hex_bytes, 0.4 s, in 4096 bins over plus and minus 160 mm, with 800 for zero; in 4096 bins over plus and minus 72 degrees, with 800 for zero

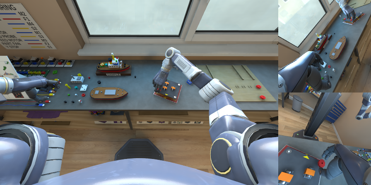R 147 568 397, 0 100 0, -57 0 -82, 34, tips 15 22 124, 24 71 125, 7 71 125, -10 40 66, -22 39 59. L -419 400 241, 1 100 0, -48 0 -88, 21, tips 17 -22 107, 17 -72 108, 6 -43 74, -10 -40 66, -21 -39 60. Base. Head 0 57. Camera 632, 0 84 54, 100 0 0

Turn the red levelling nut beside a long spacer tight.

7FF7F1811800800800A63800800800800800800800800800800800800800800800800800800800800800C8E800800800800800800800800800800800800800800800800800800800800
